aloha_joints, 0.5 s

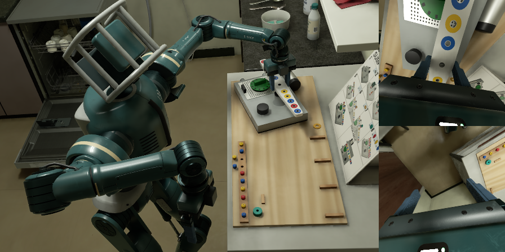R joints -17 131 34 108 -50 87 -144, 382 -292 338, 0 0 -100, 0 100 0, 110. L joints 86 87 -86 95 -90 89 133, 386 516 136, 0 0 -100, 82 58 0, 49. Torso joints 440. Base. Camera 709 -885 1236, -35 66 -66, 92 36 -13
[1.497, 1.519, -1.508, 1.657, -1.577, 1.561, 2.326, 0.44, -0.298, 2.293, 0.590, 1.884, -0.864, 1.524, -2.521, 1.00, 0.440, 0.000, 0.000, 0.000]

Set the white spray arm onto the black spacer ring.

[1.471, 1.517, -1.522, 1.655, -1.582, 1.522, 2.327, 0.36, -0.298, 2.292, 0.589, 1.884, -0.864, 1.524, -2.521, 1.00, 0.440, 0.000, 0.000, 0.000]
